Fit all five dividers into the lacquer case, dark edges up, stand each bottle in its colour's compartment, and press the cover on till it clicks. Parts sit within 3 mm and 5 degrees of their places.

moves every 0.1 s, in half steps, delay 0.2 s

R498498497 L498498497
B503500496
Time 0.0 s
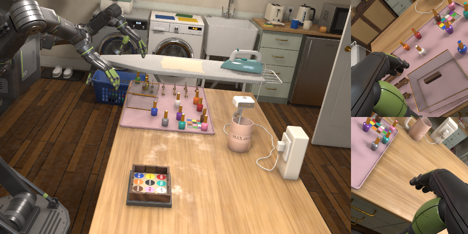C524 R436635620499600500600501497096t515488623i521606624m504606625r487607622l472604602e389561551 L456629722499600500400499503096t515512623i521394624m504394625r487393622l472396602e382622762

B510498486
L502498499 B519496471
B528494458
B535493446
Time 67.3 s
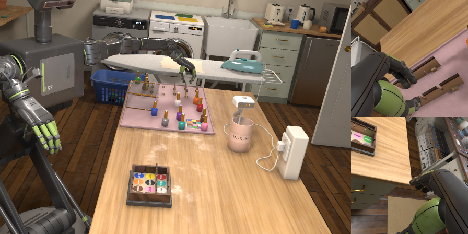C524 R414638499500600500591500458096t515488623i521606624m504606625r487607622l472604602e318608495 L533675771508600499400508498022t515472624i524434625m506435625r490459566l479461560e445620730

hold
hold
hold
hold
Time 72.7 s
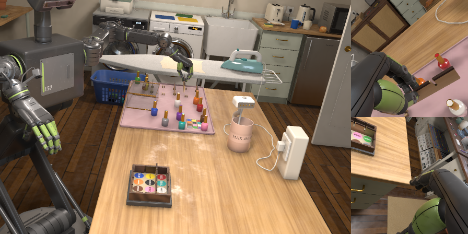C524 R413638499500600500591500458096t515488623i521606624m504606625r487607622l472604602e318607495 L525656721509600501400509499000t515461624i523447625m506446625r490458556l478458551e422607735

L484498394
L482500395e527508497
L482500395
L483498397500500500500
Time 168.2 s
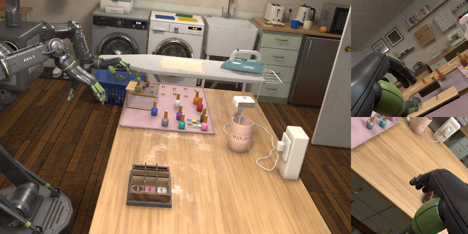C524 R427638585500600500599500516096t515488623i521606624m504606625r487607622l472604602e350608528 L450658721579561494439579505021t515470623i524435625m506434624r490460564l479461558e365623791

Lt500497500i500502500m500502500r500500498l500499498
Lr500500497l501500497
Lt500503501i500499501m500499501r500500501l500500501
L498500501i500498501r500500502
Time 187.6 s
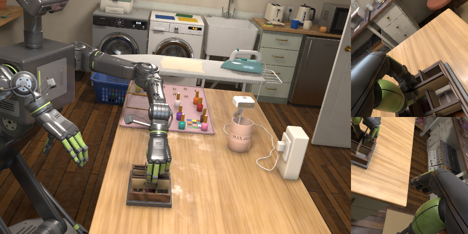C524 R434638485500600500597500476096t515488623i521606624m504606625r487607622l472604602e341608463 L497675518500600493490507599000t515460624i524446625m507445624r490457556l478458551e481620619

L499508503e499500498
L499518503e498504494
L501520502
L501518502t500492498i499503499m499503499
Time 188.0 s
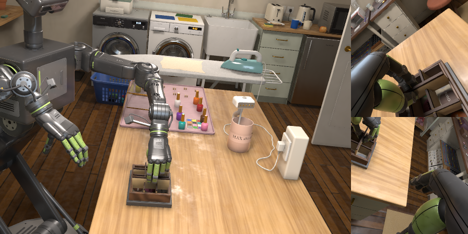C524 R434639485500600500597500476096t515488623i521606624m504606625r487607622l472604602e341608463 L497676518500600493490507599000t515460624i524446625m507445625r490457556l478458551e481620619

L500512504t500497499i500501499m500501499
Lt500501500i500499500m500499500
Lt500503500i500497500m500497500
Lt500505500i500495500m500495500
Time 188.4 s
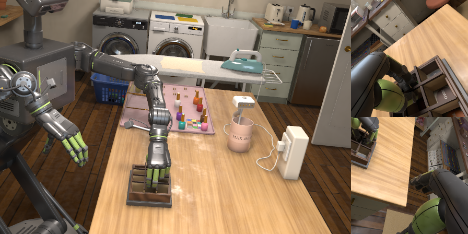C524 R434638485500600500597500476096t515488623i521606624m504606625r487607622l472604602e341608463 L497679518500600492490508599001t515461624i524446625m507445625r490457556l478458551e481622619

Lt500510500i500490500m500490500r500500503l500502504
Lt500508500i500492500m500489501r500501504l500501503
Lt500505500m499489501r500502507l501502506
Lr500501504l500501503
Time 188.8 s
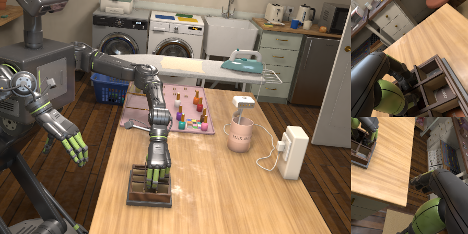C524 R434638485500600500597500476096t515488623i521606624m504606625r487607622l472604602e341608463 L497680518500600493490507599014t515468624i524439625m507439624r490457557l478459552e481622619

Lm499495501r500499503l500500503
L501494502r500500502l500500502
L501484502m499498501r500500502
L501470502m499499501
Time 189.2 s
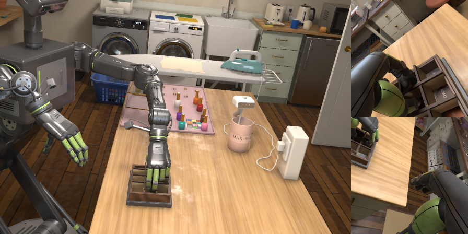C524 R434638485500600500597500476096t515488623i521606624m504606625r487607622l472604602e341608463 L497680518500600493491507599023t515471624i524435625m506432625r490458563l478460557e481622619

L501452509m499501500r500500501l501500501
L504438521t500502500i500498500m500499500r500501501
L508442552m500502500
L510456582500502500500m501502500r500501501l500501501e516474576
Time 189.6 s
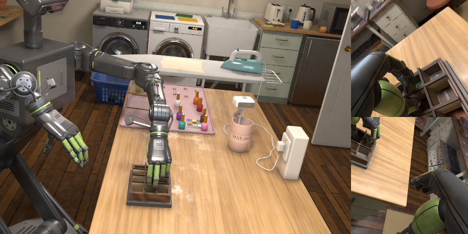C524 R434639484500600500597500476096t515488623i521606624m504606625r487607622l472604602e341608463 L498671520501600492490508599023t515471624i524435625m505431626r490459565l479460558e482617622

L514470598e511482591
L514480603e505494592
L515488604501502502500e496500593
L516492602e492498591
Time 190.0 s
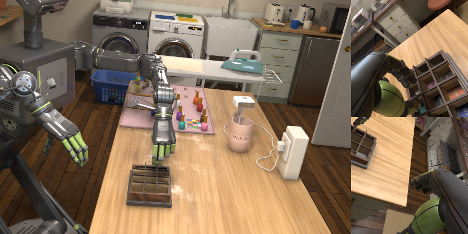C524 R434638485501600500597500476096t515488623i521606624m504606625r487607622l472604602e341608463 L501664539501600492491508599025t515473624i524434625m506432626r490460566l478461559e484613641

L514496603500502500500
L517496603500502500500
L516500606501502502500
L515498604
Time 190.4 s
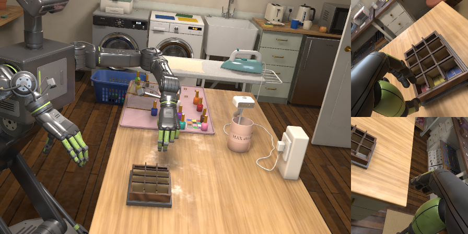C524 R434638485500600500597500476096t515488623i521606624m504606625r487607622l472604602e341608463 L504663562501600492492508599025t515473624i524433625m506433626r490460566l478461559e481614662

L517498603500502500500e467502578
L517500603e466498569
L516498602501502502500
L517498603
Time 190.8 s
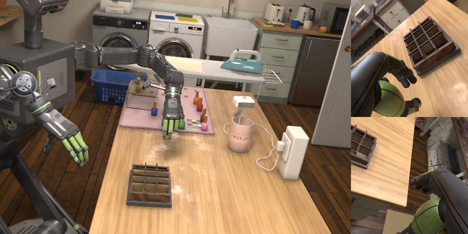C524 R434639485500600500597500476096t515488623i521606624m504606625r487607622l472604602e341608463 L508663582501600492493508599025t515473624i524433625m506433626r490460566l478461559e474615679

L517500603502502499500
L517500603
L516498602
L516498602501502502500
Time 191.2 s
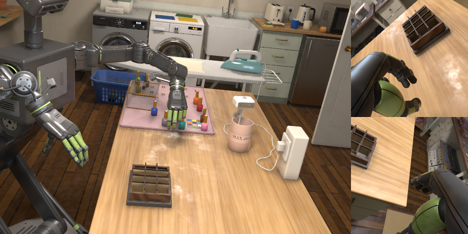C524 R434638485500600500597500476096t515488623i521606624m504606625r487607622l472604602e341608463 L511663605501600493495507600025t515473624i524433625m506433626r490460566l478461559e464617692

L516500602
L518498601e467494531
L516498602500502500500e471492526
L516498602e475494521
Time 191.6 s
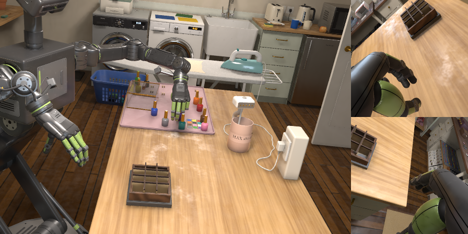C524 R434638485500600500597500476096t515488623i521606624m504606625r487607622l472604602e341608463 L515663630500600493496507600025t515473624i524433625m506433626r490460566l478461559e456616700

L516500602
L518500601502502499500
L516502602
L515502597
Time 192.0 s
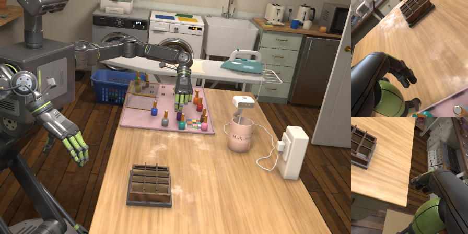C524 R434638485500600500597500476096t515488623i521606624m504606625r487607622l472604602e341608463 L519663653500600492497508600025t515473624i524433625m506433626r490460566l478461559e452616704

L515504593
L513506580
L509508554
L505510530502502499500
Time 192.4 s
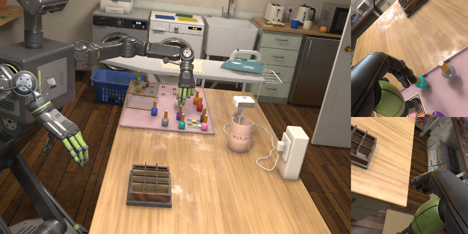C524 R434638485500600500597500476096t515488623i521606624m504606625r487607622l472604602e341608463 L522664674500600492497508600025t515473624i524433625m506433626r490460566l478461559e452616704

L500506512
hold
hold
hold
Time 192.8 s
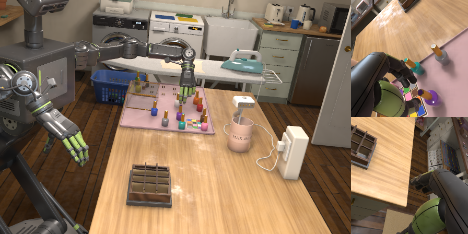C524 R434638485500600500597500476096t515488623i521606624m504606625r487607622l472604602e341608463 L523666678501600493498507600025t515473624i524433625m506433626r490460566l478461559e453617703

hold
hold
L498498497
hold
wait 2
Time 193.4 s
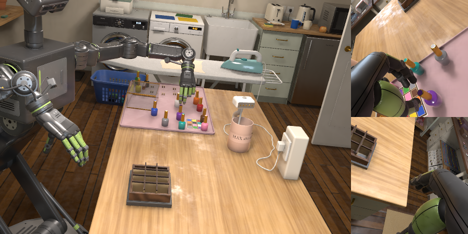C524 R434638485500600500597500476096t515488623i521606624m504606625r487607622l472604602e341608463 L523666678501600493498507600025t515473624i524433625m506433626r490460566l478461559e453617703

L498504497
L496512493
L496520493
L497526495t501499500m500501499
L498524497501500502500t501494499i500502500m500503499
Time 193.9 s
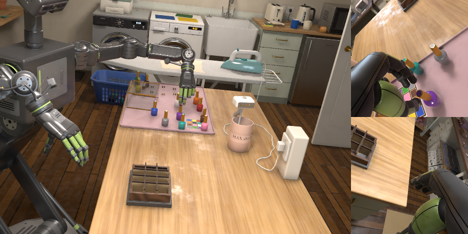C524 R434638485500600500597500476096t515488623i521606624m504606625r487607622l472604602e341608463 L523668677501600493498507600025t515473624i524433625m506433626r490460566l478461559e452617703

L499516498t500498500m500503500
L497508499t500493498m500503499l501500499
L497502499t500501500i500499500m500499500l501500500
Lt501494499i500502500m500502499r500500499l500500499
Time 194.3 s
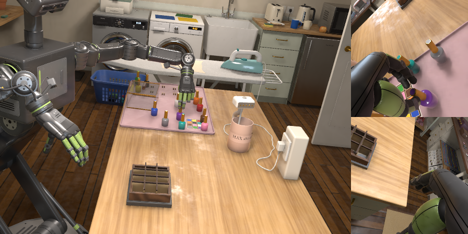C524 R434638485500600500597500476096t515488623i521606624m504606625r487607622l472604602e341608463 L523673676500600493498507600020t515470624i524435625m506435625r490460566l478461559e453618703

Lt500500501i500504500m500503501r500500501l500500501
Lt500498501
Lt500499501i500504500m500504501r500500501
Lt500497500i500504500m500505500
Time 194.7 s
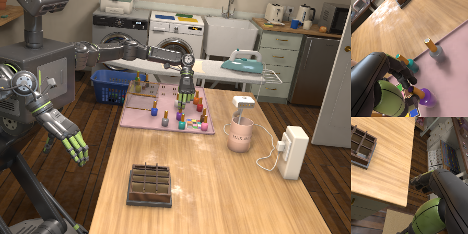C524 R434638485500600500597500476096t515488623i521606624m504606625r487607622l472604602e341608463 L523674676500600493498507600014t515467624i524438625m506438625r490460566l479461560e453618703

Lt500498500i500502500m500502500
Lt500493498i499502499m500503498r500500499l500500499
Lt501486495i499505498m499505497r500500497l501500497
Lt501490496i499504498m500503498
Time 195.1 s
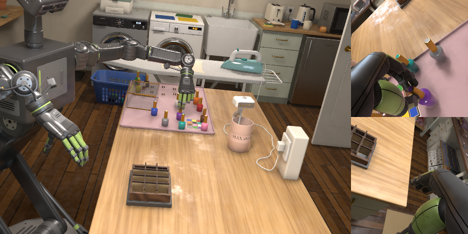C524 R434638485500600500597500476096t515488623i521606624m504606625r487607622l472604602e341608463 L523674676500600493498507600010t515466625i524440625m506442625r490460566l479461560e453618703

L497496499t502490496i499506498m500503498r500500497
L497486499t502490497i499507498m500503499r500500497l501500497
L497476499m500504499
L497468499r500500497
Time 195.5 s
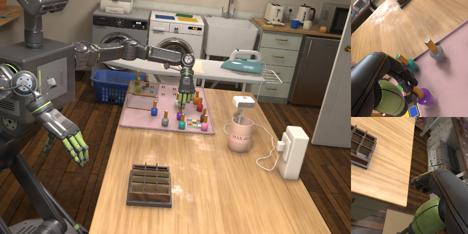C524 R434638485500600500597500476096t515488623i521606624m504606625r487607622l472604602e341608463 L523673676500600493498507600007t515463623i524440625m506443624r490460563l479461557e453618703

L498466501t501489496i498508497r500500497l500500498
L500476500t502488496i498509497m500505498l500500498
hold
Lr500499498l500499498
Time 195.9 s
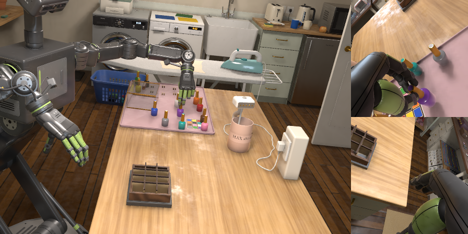C524 R434638485500600500597500476096t515488623i521606624m504606625r487607622l472604602e341608463 L523667676500600493498507600006t515463624i524440625m506443624r490460560l479461554e452617703

hold
L497496499
L497484499t501489496m499504498r499499499l500499499
L497470495
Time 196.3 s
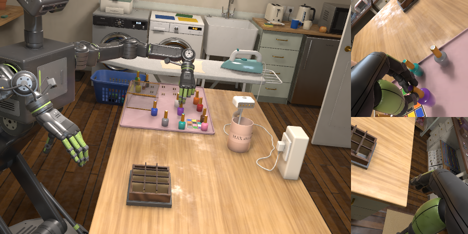C524 R434638485500600500597500476096t515488623i521606624m504606625r487607622l472604602e341608463 L523667676500600493498507600006t515463624i524440625m507444624r490459558l479460552e453617703

L495448482500498500500
L494432466500496500500i499508498m500503499r500499499l500499500
L491432442500492500500
Re501500502 L488440419500488500500t502488496r500498499e492484505
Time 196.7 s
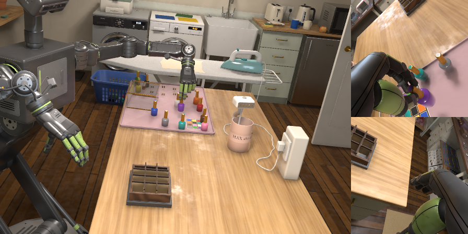C524 R434638485500600500597500476096t515488623i521606624m504606625r487607622l472604602e341608463 L522657673500600493497507600006t515463624i524441625m506444624r490459557l478459551e452615704

L487456406500488500500t503487496i498509497m500505498
L485470400498488501500
L486480397497486499500
L488488396499484498500
